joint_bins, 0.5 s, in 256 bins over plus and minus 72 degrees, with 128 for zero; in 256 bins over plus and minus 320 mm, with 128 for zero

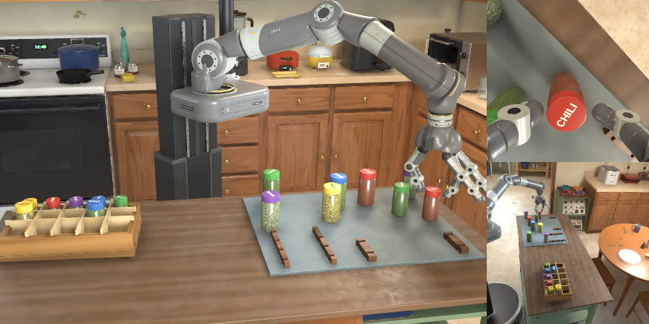R joints -31 67 -41 57 20 78 -36, 777 157 100, 4 1 -100, 99 13 4, 49, tips 0 -37 176, 30 124 157, 0 35 178, -30 125 157. Torso joints 886. Base. Camera 1414 -1100 660, -69 63 -35, 67 74 0

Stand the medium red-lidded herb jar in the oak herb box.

128 128 128 128 128 128 128 55 128 131 128 128 128 128 128 124 128 128 128 128 128 128 128 128
